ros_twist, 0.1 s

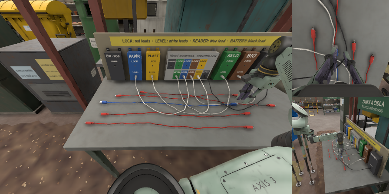R 610 -509 65, 0 -4 -100, -100 -2 0, 19. Base. Head 0 42. Camera 240 0 408, 74 0 -67, 0 -100 0

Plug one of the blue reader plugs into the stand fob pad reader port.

twist: {linear: {x: -0.055, y: 0.016, z: -0.089}, angular: {x: 0.11, y: 0.00, z: 0.08}}
gripper: {position: 0.019}
cmd_vel: {linear: {x: 0.000, y: 0.000}, angular: {z: 0.00}}
head: {pan: 0.00, tilt: 0.00}
